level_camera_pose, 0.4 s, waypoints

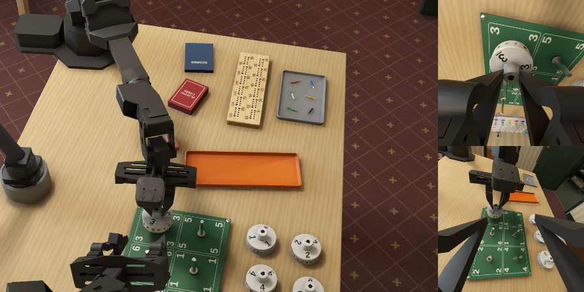R -81 844 485, 31 49 82, 93 -33 -15, 66. L -74 974 631, -1 96 -27, 100 0 -5, 19. Camera 1056, 4 77 64, 100 -5 0
R480711371531549582593467485066 L482744408499596473600500495019

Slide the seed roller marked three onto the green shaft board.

L482748408500596472600499495014
